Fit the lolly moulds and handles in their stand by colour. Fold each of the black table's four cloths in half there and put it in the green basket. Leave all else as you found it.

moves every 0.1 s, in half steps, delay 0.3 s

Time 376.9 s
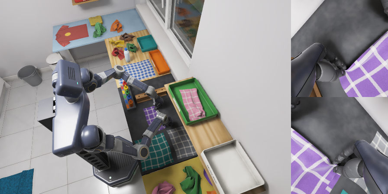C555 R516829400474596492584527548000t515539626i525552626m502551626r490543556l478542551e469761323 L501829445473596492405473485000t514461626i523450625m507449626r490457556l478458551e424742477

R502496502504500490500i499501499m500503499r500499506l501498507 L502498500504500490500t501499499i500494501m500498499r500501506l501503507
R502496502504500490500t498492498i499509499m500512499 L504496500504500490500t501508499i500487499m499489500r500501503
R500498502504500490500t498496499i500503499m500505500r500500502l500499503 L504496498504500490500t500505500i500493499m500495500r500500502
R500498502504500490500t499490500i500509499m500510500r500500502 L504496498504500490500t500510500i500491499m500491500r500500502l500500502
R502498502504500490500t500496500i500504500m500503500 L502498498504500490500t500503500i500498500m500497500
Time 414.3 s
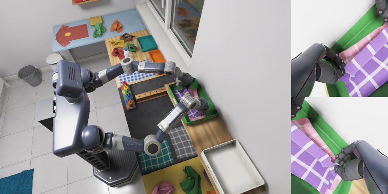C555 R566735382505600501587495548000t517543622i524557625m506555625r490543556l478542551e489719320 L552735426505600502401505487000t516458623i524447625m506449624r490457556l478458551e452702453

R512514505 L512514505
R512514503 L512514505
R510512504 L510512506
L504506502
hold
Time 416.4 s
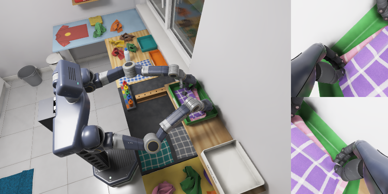C555 R574742385514599504586486548000t517543622i524557625m506556625r490543556l478542551e488722323 L560742429510599503401510487000t516458623i524447625m506449624r490457556l478458551e454705447

R502498500502500494500 L498498502500500496500
R502498500502500494500 L498498504502500496500
R500500498502500494500
R500498498502500494500 L498500502500500498500
L498500502500500498500
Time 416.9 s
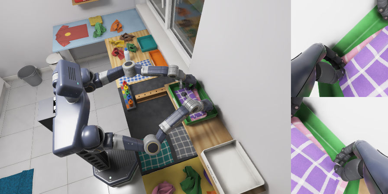C555 R576742385518598506586482548000t517543622i524557625m506556625r490543556l478542551e488724322 L561742430513599504402513487000t516458623i524447625m506449624r490457556l478458551e454706449

L496498502
hold
hold
R498498500500500498500 L496498500502500498500
R498498500502500496500 L496498500502500496500
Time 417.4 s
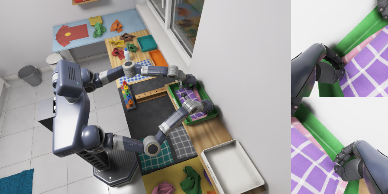C555 R576742385521597507585478548000t517543622i524557625m506556625r490543556l478542551e488725321 L562742430515599504402515488000t516458623i524447625m506449624r490457556l478458551e453706449

R498498500502500494500 L496498502502500494500t500489496i498506497m500503498r500501502l500501501
L498498502502500494500t499498499i499500499m500498500r500501504l501503503
R498498500502500496500t500507497i499494498m499495497r500499502l500499501 L498498500502500494500t499505501i500497500m501494501r500503507l501502507
R498498500502500496500t499499501i499498500m500499500r500498506l501498505 Lt498507501i500496500m501493502r500502508
R496498500502500496500t498493502i500501500m500502500r500499506l500499506 L496496500502500496500t498508502i500496500m501493502r500501505l500500504
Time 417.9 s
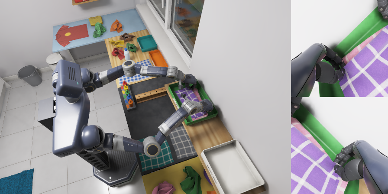C555 R577742385524597508584475548000t517543622i524557625m506555625r490543556l478542551e487726320 L562742430518598506402518488000t516458623i524446625m506449624r490458557l478459552e453707451

R496496502502500494500t498491502i500502500m500504500r500499508l501498507 L498496498502500494500t499505501m500497501r500500502l500500502
Rt498491502m500504500r500499505 L498498498502500494500t500502500r500500501
R498496502500500496500t500495501i500502501 L496498498500500494500i500499500m500499500l500500501
R498496502502500496500t500499500 L496498498500500496500
R498498502502500496500t500499500i500502500m500501500r500500501 L498498500502500496500t500501500i500498500m500498500
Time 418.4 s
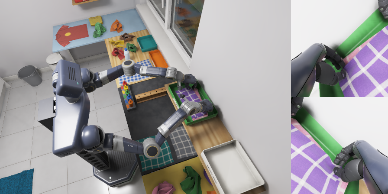C555 R577741385528596509583471547007t515536624i524558625m506558625r490541564l478539558e487728319 L562741430522597508403523488010t515466625i523441625m507441626r490460565l479461559e452707453

R498498500502500494500 L498498500502502494500
R498498500502500494500i500502500m500502500e500500494 L498498500502500494500t500502500i500498500
R496498500502500496500t500499500 L498498500502500496500m500499500
R496494500502500496500t500498500i500502500m500502500 L498496498502500496500t500503500i500498500m500498500
R498494500502500496500 L496494500502500494500
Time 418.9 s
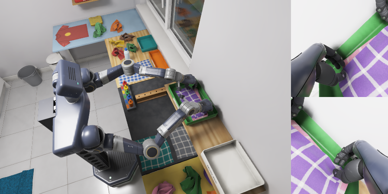C555 R578741386532594510582467547013t515533624i524561625m506560625r490540566l479539559e486730318 L563741430527596508405528489012t515466624i523439625m506439626r490460566l478461559e451708455

R498492502500500496500t500497500i500503500m500503500 L496490500502500494500t500503500i500497500m500497500
R498484502i500502500 L498484500i500498500
R496476502t500497500i500503500m500503500 L498476500500500498500t500503500i500497500m500497500
R494470498 L494470498
R490468496500500504500t500496500i500504500m500503500 L488468499500500500500t500504500i500496500m500496500e502480498
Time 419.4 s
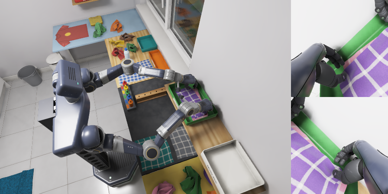C555 R578740386535593511581464547018t515530625i524564625m506564625r490540566l479539559e486730317 L563739430531594510406532489019t515470624i523436625m507436626r490460566l478461559e451708456

R480464493498500508500m500503500 L478466497498500504500
R472466491497500512500t501497500i500503500m500504500 L470466495496500508500t501503500i500497500m500497500
R472470491495500514500t501498500i500502500 L470468493496500510500i500498500
R478476491495500512500 L474476495498500508500
R486484497t500499500 L484486497t500501500
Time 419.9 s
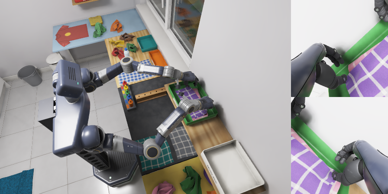C555 R575731385530595510583469547028t515525625i524568625m506568625r490540566l479539559e488724317 L560731429529595509405530489028t515475624i524431625m507431626r490460566l478461559e450703457

R494494498500500502500 L492494498500500502500
hold
L498500500
R494498500t500498500i500502500m500502500 L496498500t500502500i500498500m500498500
R484492495498500502500 L484494497498500502500
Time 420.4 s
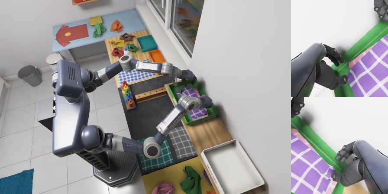C555 R572728383525597508584475548030t515524624i524570625m506570625r490540566l479539559e488721317 L556727428525597508404526488030t515476624i524430625m507431626r490460566l478461559e449701458

R471486487498502506500t500496500i500504500m500504500 L472486491498498506500t500504500i500496500m500496500
R457480482498504508500 L457480488496498508500
R447478479498504510500t500496500i500503500m500503500 L449476482496498508500t500504500i500497500m500496499e493480510
R445476479498504510500t500496500i500503500m500503500 L447474483496496510500t500504500i500497500m500496499e490478508
R447476479496504510500i500503500m500503500 L449476484496496510500i500497500e492482506
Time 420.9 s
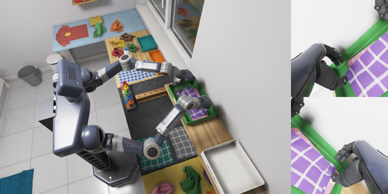C555 R568726382522597507585478547036t515521624i524573625m506573625r490540566l479539559e488721316 L553726427522597507403523487036t515479624i524427625m507428626r490460566l478461559e449700459

R457482484496504508500t500497500i500503500m500503500 L459482488496498508500t500503500i500497500m500497500e494488504
R471488489498502506500 L472488491498500506500
R484494495 L484492495
R494496498500500502500e500492496
hold
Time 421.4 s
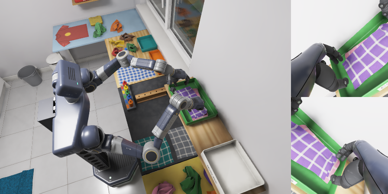C555 R554721376514599504589485544046t515516624i524577625m506578625r490540566l479539559e488720310 L540720423514599504402514485046t515484624i524422625m507422625r490460566l478461559e445695462

L498500500
R496498500
hold
R486498497t500499500i500501500m500501500 L486500497t500501500i500499500m500499500
R468500492500502500500 L466500492500498500500
R443500483t500497500i500503500m500502500 L441498485498498502500t500503500i500497500m500498500
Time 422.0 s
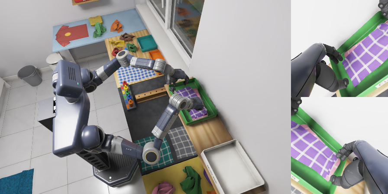C555 R554720376513599504589486544047t515516624i524578625m506578625r490540566l479539559e488719310 L539720423513599504402514485047t515484624i524422625m507422625r490460566l478461559e445694462

R419500476500502502500m500502500 L419498480498498502500i500498500e476492531
R404500471498504504500t500496500i500504500m500504500 L405500475500498502500t500504500i500496500m500496500e472490533
R400500471498504504500m500503500 L399502475500498502500e475492527
R402508471t500496500i500504500m500504500 L401508475498498504500t500504500i500496500m500496500e477492523
R404520471500502504500e482522467 L403520475498498504500
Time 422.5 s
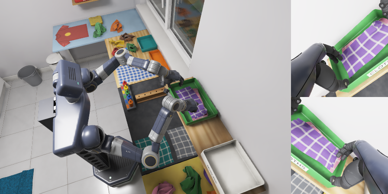C555 R543721373513599504589486543051t515514624i524580625m506580625r490540566l479539559e486723304 L528720420513599504402513483051t515486624i524420625m507420625r490460566l478461559e441693468

R411536472498504506500t500497500i500503500m500503500e478510451 L411536476498498504500t500503500i500497500m500497500
R421556476498502506500e471514445 L421556478498498506500
R435574481498500506500t500498500i500502500m500502500e466538458 L435576481t500502500i500498500m500498500
R451588488498500506500e463562472 L451588488500500506500
R464596492t500498500e455572478 L464596492498500506500
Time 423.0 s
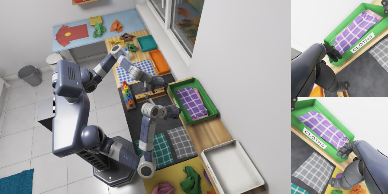C555 R517725365511599503591489540060t515509624i524585625m507585625r490540566l479539559e481728293 L502725413511599503402512481060t515491624i524415625m507416625r490460566l478461559e435692475

R468598494498500504500e451570480 L470600491t501501500
R470598493498500504500i500501500m500501500e443568481 L472598491498500504500t501501500i500499500m500499500
R472598491498500504500e437566483 L470598491
R472596493500500504500t501499500i500501500m500501500e431562485 L470596493500500504500t500501500i500499500m500498500
R472592493500500504500e429556487 L472592493t500501500
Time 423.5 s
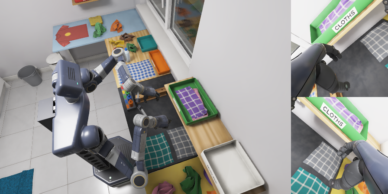C555 R504749361507600502592493539064t515507625i524586625m507586625r490540566l479539559e469744285 L490749409507600502402507480064t515493624i524414625m507414625r490460566l478461559e434703478

R476578495e439544489 L478578495498500502500
R482556497e456528494 L482558495
R488532499 L488534499
R494512498
hold
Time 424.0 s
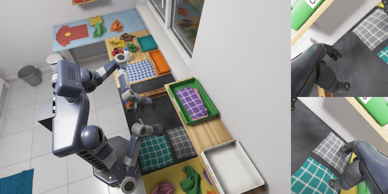C555 R497775359504600502592496539066t515506625i524587625m507587625r490540566l479539559e451760280 L483774407504600501402504481066t515494624i524413625m507412625r490460566l478461559e435716478

hold
hold
R498500500
L498500500 B500496500
B500486500
B499472501
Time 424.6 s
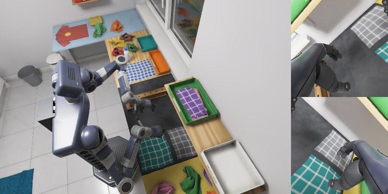C555 R496779359504600502592496539066t515506625i524587625m507587625r490540566l479539559e447762280 L481779407504600501402504481066t515494624i524413625m507412625r490460566l478461559e434718477

B499459502
B499450502
B498447501
B498449501
B499457502
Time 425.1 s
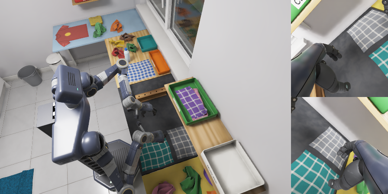C555 R500779347504600501592496540066t515506625i524587625m507587625r490540566l479539559e450762269 L485779395504600500402504480066t515494624i524413625m507412625r490460566l478461559e437718467

R494496508498500500500 L494498508500500500500 B499468501
B499483500
hold
hold
hold
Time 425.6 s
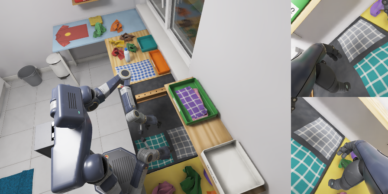C555 R506779323503600502592497540066t515506625i524587625m507587625r490540566l479539559e458762245 L491779371503600502402504480066t515494624i524413625m507412625r490460566l478461559e443718442

hold
hold
hold
hold
hold
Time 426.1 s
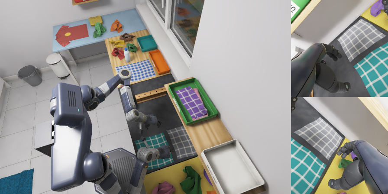C555 R506779325503600501592497540066t515506625i524587625m507587625r490540566l479539559e458762245 L491779373503600501402504480066t515494624i524413625m507412625r490460566l478461559e444718442

hold
R494516500 L494516500
R492536496500502500500 L492536498
R488558493500506502500 L490556496
R486572493500506502500e450520494 L488572499500498502500m499501500e498538492
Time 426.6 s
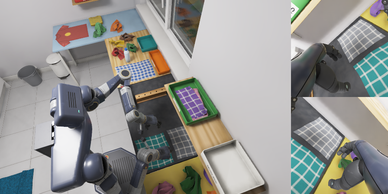C555 R506779324503600501592496540066t515506625i524587625m507587625r490540566l479539559e458762245 L491779372504600501402504480066t515494624i524413625m507412625r490460566l478461559e444718442

R484580493500506502500e449514490 L486582497e498540490
R484584493498506502500t500501500e453510490 L484586497498500502500e496544490
R482584493500506500500e460508494 L484586497e492546490
R482584493500506500500 L486586499498498500500t500498500i500501500e491546488
R484584491500506502500i500499500m500499500 L486584499t500499500e493544484
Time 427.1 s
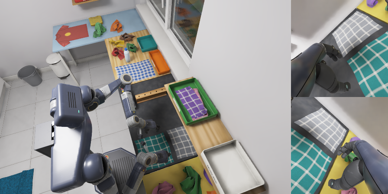C555 R502800322501600500594499535066t515506625i524587625m507587625r490540566l479539559e444767243 L488800371502600501402502479066t515494624i524413625m506413625r490460566l478461559e443730440

R484584493500506502500 L484582499500498502500
R486574495500506502500 L488574497
R488560495 L490560496
R492542496500502500500 L494542500
R496526498 L496526500e500508494
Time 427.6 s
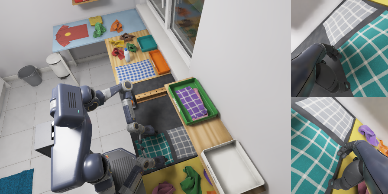C555 R498823320500600500595500530065t515507625i524587625m507587625r490540566l479539559e436769242 L484823371500600500402500478065t515493624i524413625m506413625r490460566l478461559e440742436

R498518500 L498520500
R500516500 L498518500
R500510500 L498510500
R498504500 Lm501500501
Lm501501501
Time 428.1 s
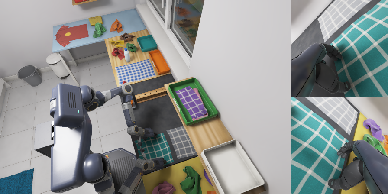C555 R498831320500600500596500529065t515507625i524587625m507587625r490540566l479539559e434769243 L484831370500600500402500478065t515493624i524413625m506413625r490460566l478461559e440746434

Rt500501500
Rt500504500i500497500m500497501 Lt500497500i500503500m501504500
Rt500510500i500495500m500495500r500500499 Lt500489500i500505500m500505500r500499499l501500499
Rt501522498i499490500m500490499r500500497l500501498 Lt501477498i499511500m500510499r500500497l501500497
Rt502531495i499486499m500484497l501500497 Lt502468495i499514499m500515498
Ri499488499r500500497l501501497 Li499513499m500514498r500500497
Rt502520496i500489498m500489499r500500497l501501497 Lt502480495i499514498m500511498r500500497l500500498
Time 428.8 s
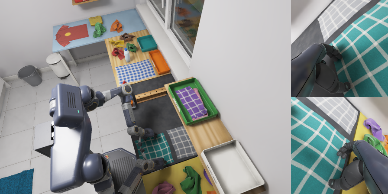C555 R498831320500600500596500529061t515508624i524583625m506586625r490540566l479539559e434769243 L484831370501600500402501478062t515492624i524416625m506414625r490460565l479461559e440746433

Rt500503500 Lt500496500m500506500l501500498
Rt499496502i500493499m500497501r500500497l500500498 Lt499504503i500509500m500503501r500500497l501499498
Rt499493502i500495500m500499501r500501497l500500498 Lt499508504i500507500r500500497l500499498
Rt499494502l500500498 Lm500500501l500500498
Rt499495501m500500501 Lt499504501r500499498l500500498
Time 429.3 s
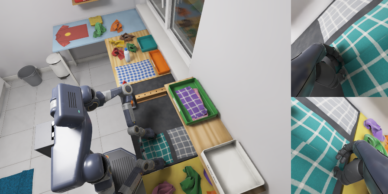C555 R498831320500600501596499529017t517538620i523572624m506568623r490540561l479540555e434770243 L485831370501600500402501478018t517461619i523426625m506431623r490460561l479461555e440746433

Rt499494501i500499500m500503501r500500501l500500501 Lt499506501i500505500m500498501r500499501l500500501
Rt499489502i500504501m500508502r500500503l500499504 Lt499512501i500500499m500493501r500500502l501501503
Rt499486502i500508501m500511501r500499504l500499503 Lt499515501i500496500m500490501r500500506l500501506
Rt500487501i500508500m500511501l500499505 Lt500514501r500500504l500501504
Rt500487501i500508500m500509501r500500502 Lt500515501i500496500m500493501r500501503l500500503
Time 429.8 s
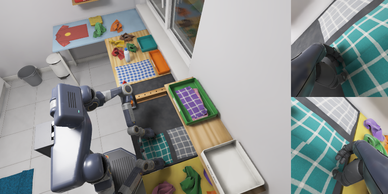C555 R498831320501600501596499529024t516530623i524570625m506567624r490541559l479540553e434769243 L484831371502600500403502478025t516469623i524426626m506432624r490460558l479460553e440746433

Rt500488501i500506500m500507501r500500502l500501503 Lt500514501i500497500r500500502l500500502
Rt500489501i500501500r500500502l501500501 Lt500513501m500495501
Rt500489501i500499500r500500502 Lt500513501r500500502
Rt500489500i500498500r500500502 Lt500513501i500498500
Lm500496501
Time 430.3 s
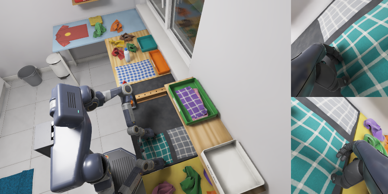C555 R498831320500600501596499529045t515519624i524580625m506578625r490540564l478539559e434769243 L484831370501600500402501478042t515480624i524422625m506424625r491460564l479461559e440746433

Lt501513500i500499500r499499500
Li500501500
Rt500506500i500497500m500498500 Lt501512500m500496500
Rt501519498i499492499m500492499r500500497l500501498 Lt500504500m500498500
Rt502530495i499487498m500487497l501500497 Lt500490499i500504499m500504499r500500499l500500499
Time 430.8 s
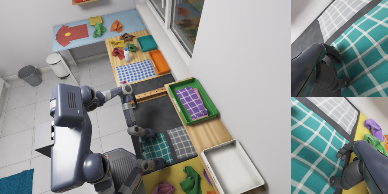C555 R498831320500600501596500529052t515512624i524578625m506580625r490540566l479539559e434769243 L484831370501600500402501478047t515484624i524420625m506422625r490460566l479461560e440746433

Rt502531493i499487497m500485496r500500497 Lt501479497i499509499m500510498r500500497l501500497
Ri500490498m500489497r500500497l501500497 Lt502469494i499514498m500515497
Rt500505499m500495500r500500497 L500504502500500500500t503471493i499513498m500513497r500500497l501499497
Rt499494503i500498501m500499502l500500498 Lt502483495i499513498m500509498r500500497l501499497
Rt499491504i500500501m500501502r500500497l500500498 Lt500500501i499509499m500504501
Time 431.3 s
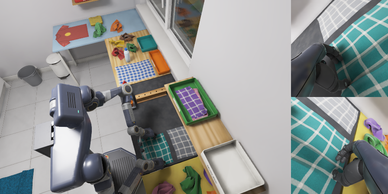C555 R498832320500600500596500529017t516535621i523567624m506568623r490540563l479539557e434769243 L484831370500600500402500478045t514484624i524423625m506424624r490460565l479461559e440746433

Rt499492503i500501501 Lt499506504i500505500m500501502r500500498l500500498
Rt500493502i501503501m500503501r499500500l500501500 Lt499510504i500501500m500497502r500499500l501500500
Rt499490502i501507501m500506501r500500504l500500503 Lt499515504i500497501m500492502r500500502l501501503
Rt499487503i501509502m500508502 Lt499517503i500494501m500490502r500502503l500501504
Rt499487502i501509501m500508502r500499503 Lt499514502r500502503
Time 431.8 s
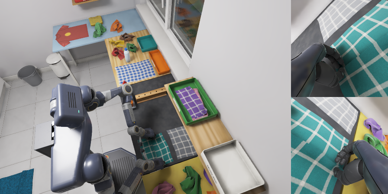C555 R498832320500600500596500529014t516534622i523563624m506564623r491540559l479539553e434769243 L484831370501600500402501478010t516460621i523433624m506438623r490460560l479460554e440746433

Rt500488502i500508501m500507502r500500502l500500502 Lt499512501i501494501m500493501r500500502l500500503
Rt500488501r500500502 L498504502t499511501i501494501m500493501
Rt500489501m500505501l500500502 Lt499510501i501494501r500499501
Rt500489501i500500501r500500502l500500502 Lt499509501i501494501m500494501r500499501
Rt500502500i500498500m500499500 Lt500498500i500500501m500500501
